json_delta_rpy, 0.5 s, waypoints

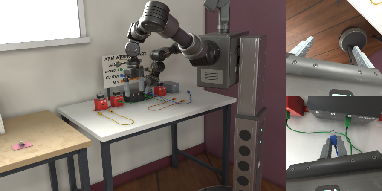R 633 -102 88, 46 -1 -89, -2 -100 0, 16. L 332 467 260, 0 0 -100, 0 -100 0, 110. Base. Camera -522 1653 636, 54 -80 -26, -83 -55 -4

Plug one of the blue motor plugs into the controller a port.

{"right": {"position": {"x": 46.6, "y": 62.6, "z": -30.5}, "rotation": {"roll": 0.0, "pitch": -0.4, "yaw": -18.2}, "grip": 0.00}, "left": {"position": {"x": -0.2, "y": 0.1, "z": -0.1}, "rotation": {"roll": -0.1, "pitch": 0.0, "yaw": 0.0}}}
